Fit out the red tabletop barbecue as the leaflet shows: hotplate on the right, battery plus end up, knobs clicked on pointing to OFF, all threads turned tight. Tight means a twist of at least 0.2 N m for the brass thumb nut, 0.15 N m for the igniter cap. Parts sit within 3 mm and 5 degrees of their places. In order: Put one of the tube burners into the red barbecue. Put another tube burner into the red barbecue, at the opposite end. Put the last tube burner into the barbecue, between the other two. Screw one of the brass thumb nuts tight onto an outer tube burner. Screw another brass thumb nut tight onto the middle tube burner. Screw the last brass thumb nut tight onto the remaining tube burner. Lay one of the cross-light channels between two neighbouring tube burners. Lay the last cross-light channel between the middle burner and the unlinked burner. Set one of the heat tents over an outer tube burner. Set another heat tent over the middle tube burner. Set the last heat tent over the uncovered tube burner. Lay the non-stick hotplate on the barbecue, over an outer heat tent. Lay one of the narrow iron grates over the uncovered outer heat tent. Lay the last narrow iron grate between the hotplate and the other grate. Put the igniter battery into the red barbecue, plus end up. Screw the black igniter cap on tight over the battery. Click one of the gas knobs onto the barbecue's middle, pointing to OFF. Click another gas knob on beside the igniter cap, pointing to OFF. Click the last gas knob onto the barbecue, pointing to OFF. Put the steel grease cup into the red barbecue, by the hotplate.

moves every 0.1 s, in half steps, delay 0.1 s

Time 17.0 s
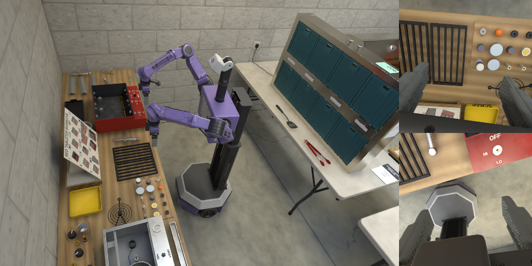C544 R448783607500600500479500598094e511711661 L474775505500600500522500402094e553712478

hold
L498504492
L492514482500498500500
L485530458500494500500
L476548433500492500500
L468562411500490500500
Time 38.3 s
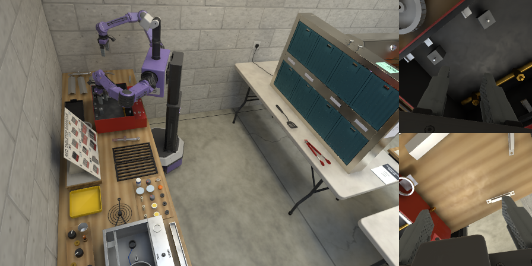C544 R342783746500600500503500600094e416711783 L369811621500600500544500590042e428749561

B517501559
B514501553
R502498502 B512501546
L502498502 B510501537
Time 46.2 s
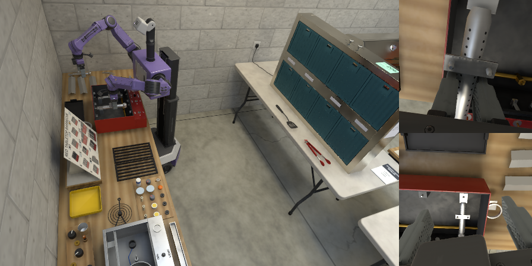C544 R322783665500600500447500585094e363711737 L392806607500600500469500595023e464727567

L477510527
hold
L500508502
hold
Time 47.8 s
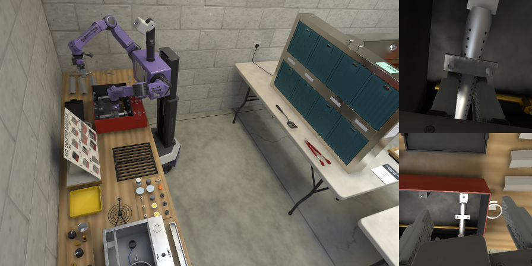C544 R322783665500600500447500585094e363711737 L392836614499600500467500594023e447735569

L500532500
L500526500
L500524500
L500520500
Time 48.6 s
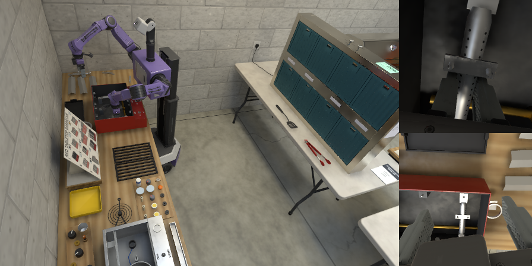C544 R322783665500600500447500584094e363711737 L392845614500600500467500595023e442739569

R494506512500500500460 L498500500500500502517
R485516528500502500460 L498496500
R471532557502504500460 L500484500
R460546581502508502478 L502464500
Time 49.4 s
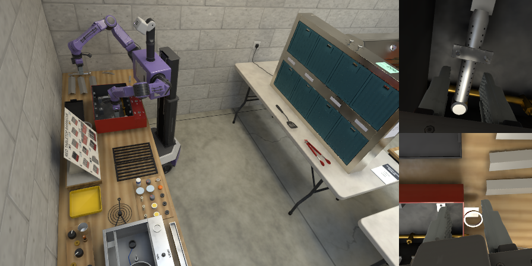C544 R312793684499600502451498587042e360715748 L393832613499600500464500593040e448734568

R447560607504508502500 L551402441500440498500
R447558607504508502500 L562420428500428498500
R445560607504508504500 L566438420500420498500
R445560607504510504500e493542546 L568450418500416498500
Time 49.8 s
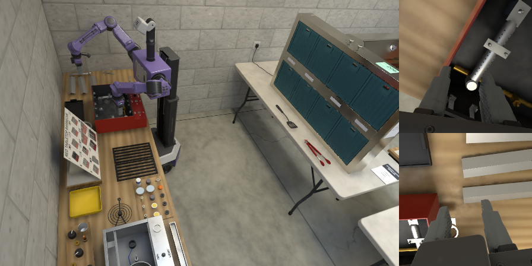C544 R303804703499600504455496589042e359722758 L401816603498600499434499575040e467727567

R445560607504510502500e493546544 L568454420500416498500e618514499
R445560607504510502500e491548540 L568456418500416496500e618544491
R445558607504508502500e491544534 L568456418500416496500e614578483
R445558607506508504500e491544530 L568458418500416496500e607608479
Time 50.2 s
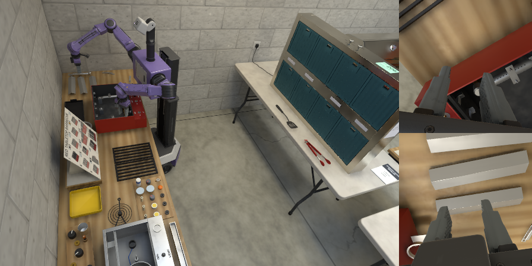C544 R294815721498600505460494592042e357729766 L413808589498600500406499534040e489729566

R445558607506508502500e489544524 L568458418500416498500e592634482
R445560607506508502500e488546520 L568458420500416498500e574654490
R445560607504508502500e486548514 L568458420500416498500
R445560607504508504500e484548508 L568458418500416496500e534632509
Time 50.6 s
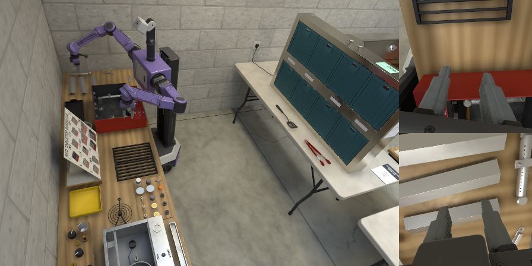C544 R285825740498600508465491593042e355737770 L424800575498600500401498484040e506752563

R443560607504510504500e480548500 L568458416500416496500e528590515
R443558605504510504500e476548491 L570458416500416496500e530548519
R450554595504508502500e474546485 L570458416500416496500e532520519
R460548577 L568458418500418496500e534500519
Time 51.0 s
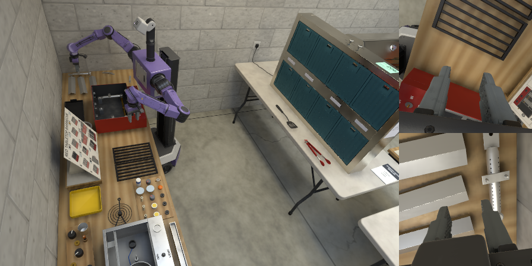C544 R275836758497599510470489595042e352746771 L436793561498600501421499439040e512772565

R473538549502504502500 L562462426500424496500e530488517
R485528524 L552468437498436498500e522482513
R492514506 L537476455498454498500
R498506500 L523486471498472498500
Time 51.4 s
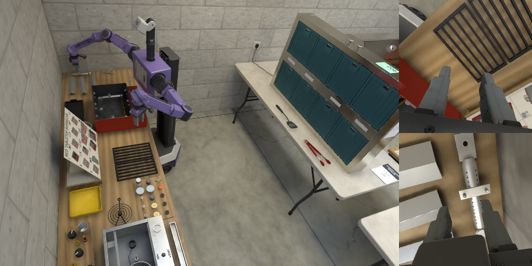C544 R271842767497599511472488595042e349752768 L446786549499600500454500411040e517772568

L512492486500486498500
hold
hold
hold
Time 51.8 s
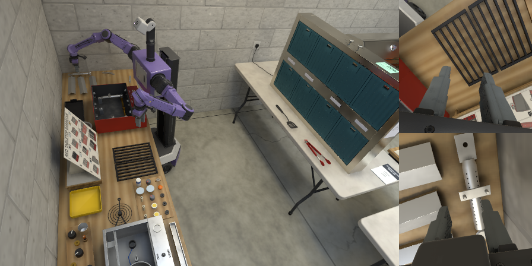C544 R271843767497599512472488595042e348753768 L448785546499600500462500408040e519770569

R504492506498498500500
R510486514494498498500
R521502535484498496500 L500500500
R529530547478498493500
R525566543482498496500
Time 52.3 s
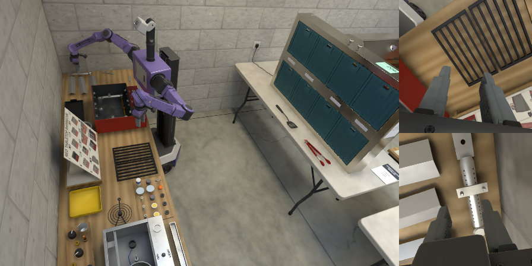C544 R272841769497600508471491595042e350753771 L448785546500600500462500408040e519770569

R513586524
R504582506
R500562498500500500500
R498540498
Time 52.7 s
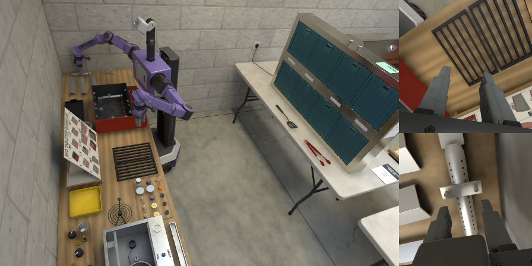C544 R276854774500600500470500595042e350760772 L448785546500600500462500408040e519770568

R500526500
R500516500
hold
hold
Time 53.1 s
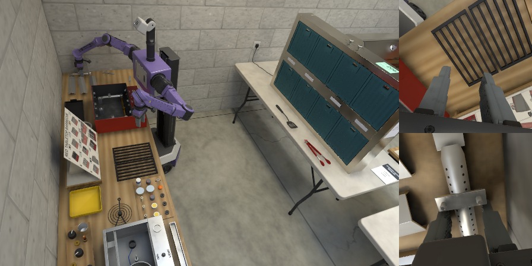C544 R276860774500600500470500595042e348763769 L448785546500600500462500408040e519770568

R500500500
hold
R500500500500500500468
R500500500
hold
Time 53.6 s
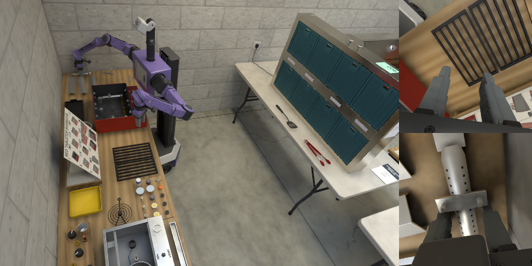C544 R275860774500600500470500595042e348763769 L448785546500600500462500408040e519770568

hold
hold
hold
hold
hold
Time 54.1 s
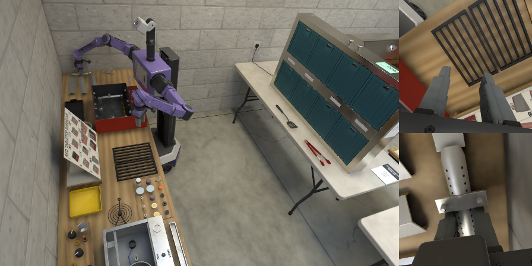C544 R275860774500600500470500595023e348763769 L448785546500600500462500408040e519770568

R500496500
R500482500
R500460500
R500424500
R504392498e535460543
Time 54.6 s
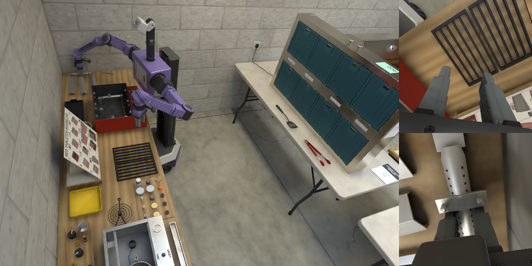C544 R275858774500600500470500596023e349761770 L448785546500600500462500408040e519770568

R512372486
R527370475
R543390455500500498500e560500566
R560412439500500496500e564568572
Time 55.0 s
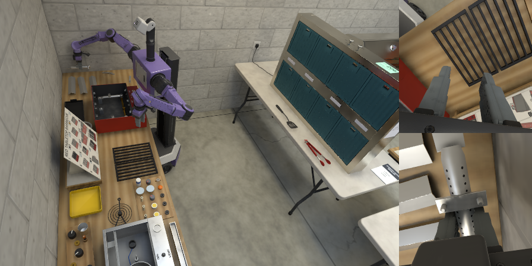C544 R277838772499600500470499595023e356754779 L448785546500600500462500408040e519770568

R570440422e557640557
R572458414e545644535
R576470410500500500500e536596519
R584474406e528536515
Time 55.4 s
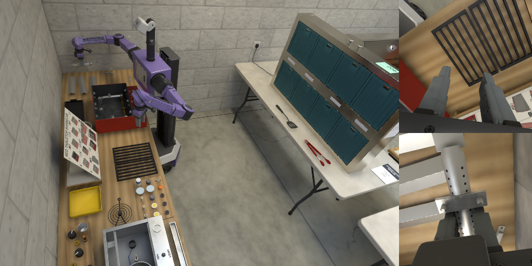C544 R287826760500600500470500595023e366772789 L448785546500600500462500408040e518770568

R593476398e524500517
R595478394500498498500
R595480394
R593480394
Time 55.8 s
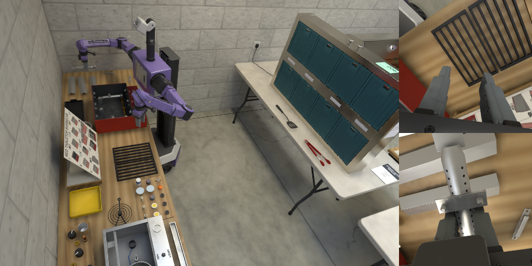C544 R302822743499600500470499595023e370776792 L448785546500600500462500408040e519770568

R593478394
R595478394
R595478394
R595478394
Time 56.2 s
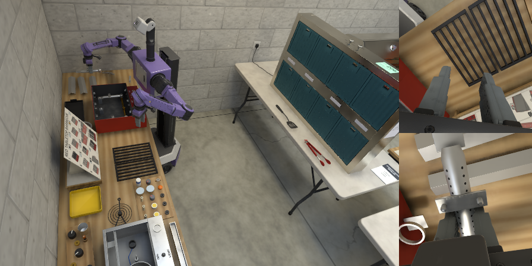C544 R318818725499600501470499595023e369772791 L448785546500600500462500408040e518770568

R595478394500498498500
R595478394
R595480394
R595480392
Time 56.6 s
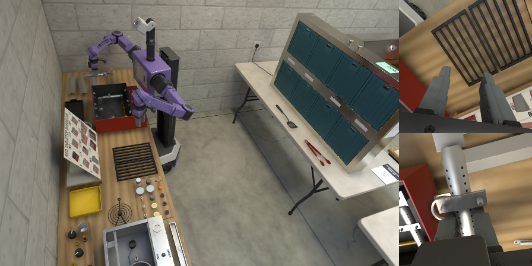C544 R334814707499600501469499595023e362760786 L448785546500600500462500408040e518770568

R595478392
R593478392
R595478394
R595480394
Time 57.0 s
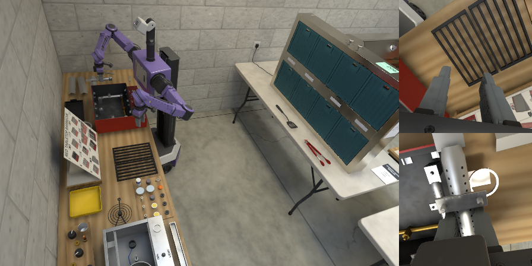C544 R349811689499600502469498595023e354740770 L448785546500600500462500408040e518770568

R597480394498498498500e489424374
R595480394e497436370
R595478392e505446368
R595478392e515452368
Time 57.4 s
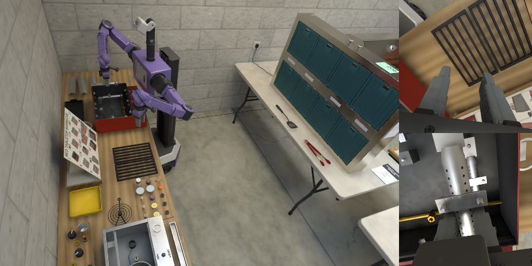C544 R365807671499600502468498595023e352726748 L448785546500600500462500408040e518770568

R591486398e521464374
R580502414e521480388
R560516435e514494414
R535522463
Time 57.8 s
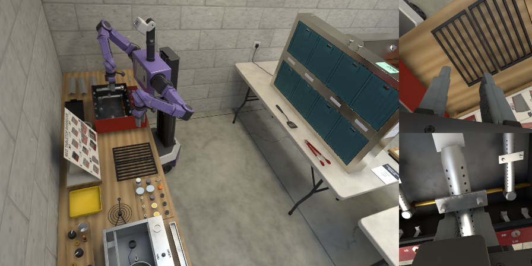C544 R380805654499600502468498595023e355718726 L448785546500600500462500408040e518770568

R516520484
hold
hold
hold
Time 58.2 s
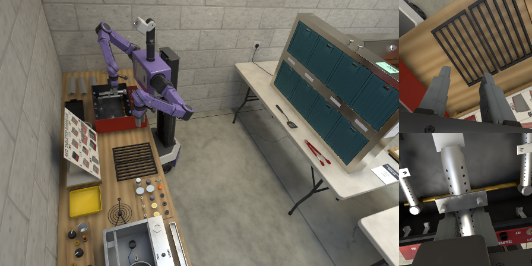C544 R385809649500600501468499595023e356719719 L448785546500600500462500408040e518770568

R500500500
R500500500
hold
hold
R494512498
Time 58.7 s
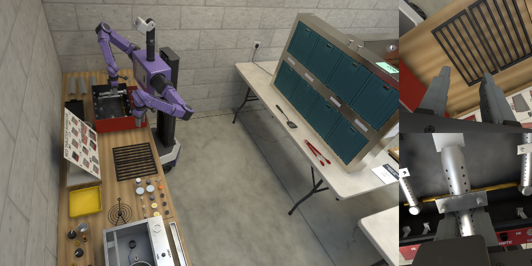C544 R385809649500600501468499595023e356719719 L448785546500600500462500408040e519770568

R488530498
R478562495500500502500e483528478
R474586495e477540467
R480604496e475548459
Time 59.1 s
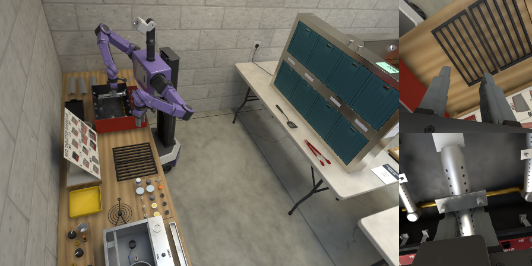C544 R382815648500600501468499595023e355721717 L448785546500600500462500408040e519770568

R490606498e481546456
R498598500e487544458 L500500500
R500586500e491540462
R500564500
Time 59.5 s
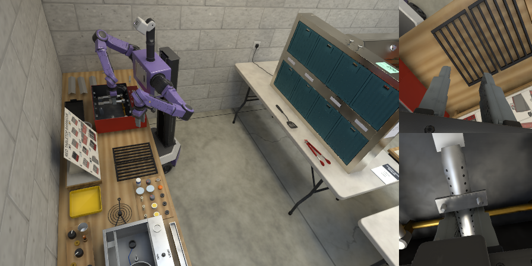C544 R380833648499600501468499595023e351729710 L448785546500600500462500408040e519770569

R500546502
R500532502
R502526502
R502522500
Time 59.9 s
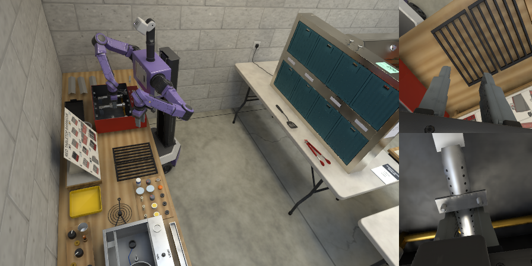C544 R380842648499600501468499595023e350733705 L448785546500600500462500408040e518770568

R500518500
R500512500
hold
hold
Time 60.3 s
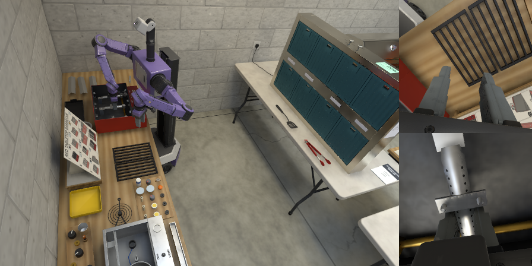C544 R380845648499600501468499595023e350735703 L448785546500600500462500408040e518770568

hold
R500500500500500500517
hold
hold
hold
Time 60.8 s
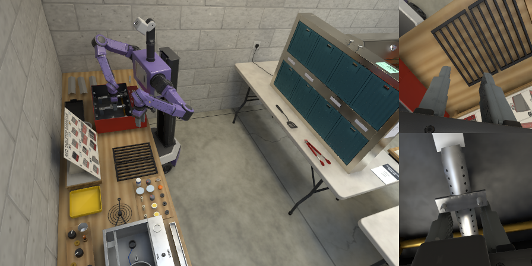C544 R380845648499600501468499595040e351735703 L448785546500600500462500408040e518770568

R500492502
R500476502e496492516
R500448502
R498414502
R492390508e508446562
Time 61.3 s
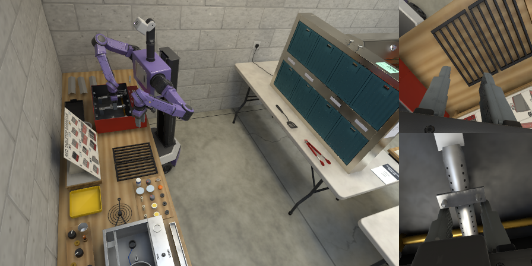C544 R380842648499600501468499595040e350734705 L448785546500600500462500408040e518770568

R479378522500502500500e508448584
R463386539500506498500e501458604
R442404561500508498500e501468618
R426428578502512498500e499486626
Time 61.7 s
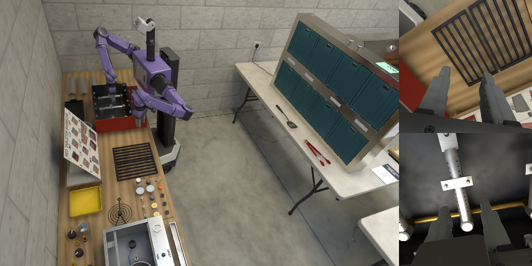C544 R378822651499600500469500595040e352725719 L448785546499600500462500408040e518770568

R414452590502512500500e499504632
R410468596502514500500e503518630
R410476598502514500500e507528628
R411478602502514500500e515536626
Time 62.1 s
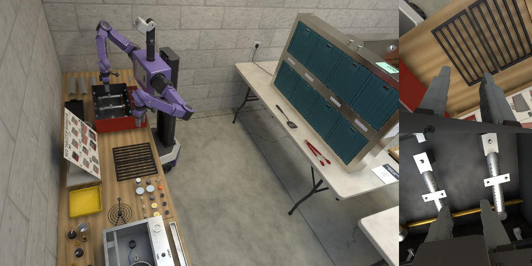C544 R364811665500600499476500597040e351724741 L448785546499600500462500408040e518770569

R415478606502514500500e523546625
R421478610502514502500e531556623
R429478614502516502500e537568619
R437478618502516500500e539594617
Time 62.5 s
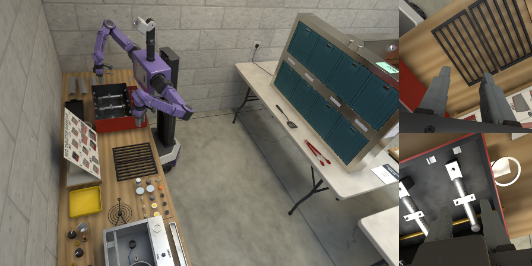C544 R349807682500600499484501599040e355732764 L448785546499600500462500408040e518770568

R445478623502514500500e541630613
R451480625504514500500e542658597
R455482627504514500500e546664573
R459482629504514500500e553644551
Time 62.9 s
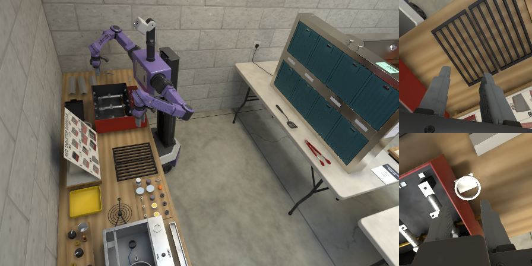C544 R339803703500600498493502600040e362753784 L448785546500600500462500408040e518770568

R463480629504514500500e561614542
R469480633504516500500e567582536
R475480635504516500500e571550534
R483480636504516500500e577524536
